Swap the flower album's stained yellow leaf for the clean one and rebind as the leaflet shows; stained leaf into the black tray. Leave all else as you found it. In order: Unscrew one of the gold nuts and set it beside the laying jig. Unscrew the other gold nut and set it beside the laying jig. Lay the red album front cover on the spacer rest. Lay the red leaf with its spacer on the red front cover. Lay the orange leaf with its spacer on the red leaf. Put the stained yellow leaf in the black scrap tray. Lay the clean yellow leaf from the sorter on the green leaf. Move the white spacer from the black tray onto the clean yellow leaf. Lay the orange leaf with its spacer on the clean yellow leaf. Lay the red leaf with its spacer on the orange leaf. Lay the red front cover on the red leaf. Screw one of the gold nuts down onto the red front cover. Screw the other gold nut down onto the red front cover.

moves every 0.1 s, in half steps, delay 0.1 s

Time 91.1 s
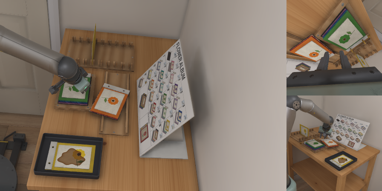C546 R474744496518584551423480560030e381656456

R510484630526454478500
R510482630526456478500
R510484627523456478500e565530492
R507484625523456478500e571536495
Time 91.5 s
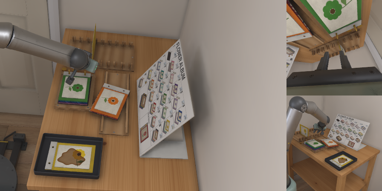C546 R477740529509569572403489522030e395662455

R508486605521464482500
R505488582517472486500
R504492555511480489500
R502496537507488493500
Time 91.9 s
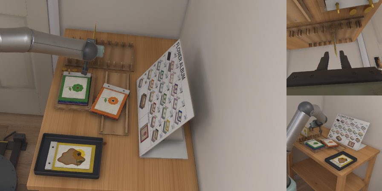C546 R478737546499559580400498500030e405668456

R501498518503494497500
hold
hold
hold
R500500500
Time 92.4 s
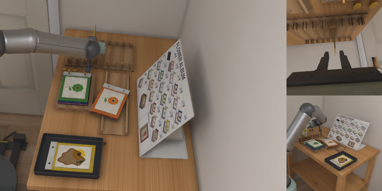C546 R478737550497558581400500496030e408670457

hold
R499502501
R496510513500502497500
R493518527501504496500
R493522532
R497522531
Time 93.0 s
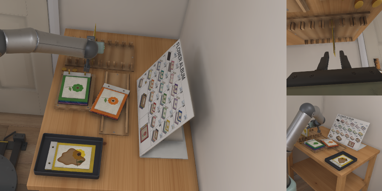C546 R477740554499558582400502498030e408670458

R501520530
R501518527
R500512517
R500504506
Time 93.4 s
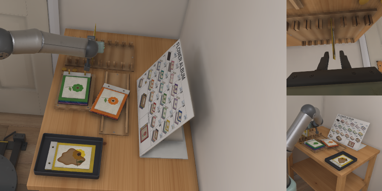C546 R477744560499558582400502498030e412673460

hold
hold
R500500500500500500470
hold
hold
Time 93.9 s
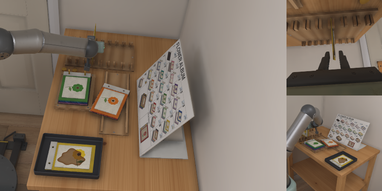C546 R477744560500558582400502498010e412673461

hold
hold
hold
R501476499
R501450499
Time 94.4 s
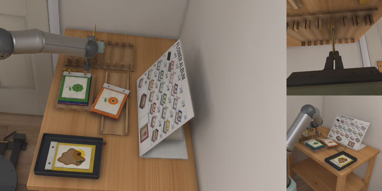C546 R477742560499558582400501498004e412673461

R499436499
R499436493500504503500
R495444466503510517500
R489460435505518534500
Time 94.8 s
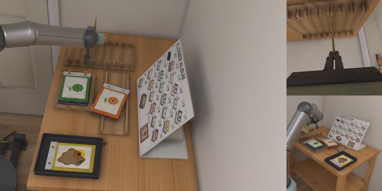C546 R476730558499558582400499500004e407669461

R485482411505524545500
R483500402505526551500
R484510398507528552500
R483512397508528554500
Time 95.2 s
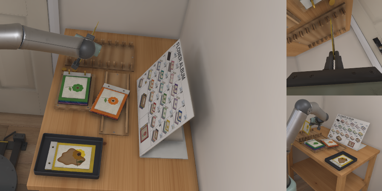C546 R473727538496553584408465518004e399664455

R481510398508528554500
R484510398505526554500
R484510398505526554500
R485510397507528555500
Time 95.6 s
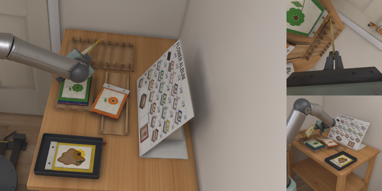C546 R469729516494547588435431532004e394662448

R485510397507528552500
R484510398507528552500
R484514401507528552500
R487522407505524548500
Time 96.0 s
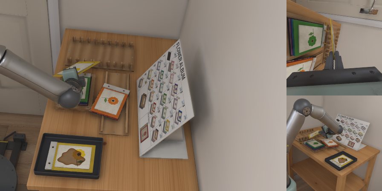C546 R466732493496540591477411538004e391662442

R492546441504514533500
R497564475503506514500
R500556494
R500534497
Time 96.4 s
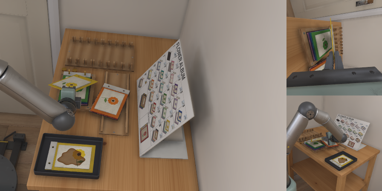C546 R464742482497537593499407537004e394665436

R500516500
hold
R499500501
hold
